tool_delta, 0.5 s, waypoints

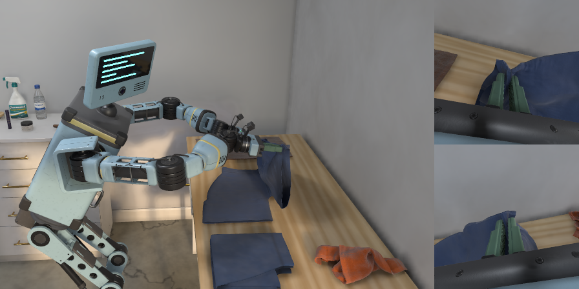R 249 658 1553, 98 17 8, 9 -2 -100, 7. L 211 774 1898, 93 36 10, 11 -1 -99, 10. Base. Camera 1772, 1 38 92, 100 -1 0

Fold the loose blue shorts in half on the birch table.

R476501462500500500498 L485499479500496501496 B500500500
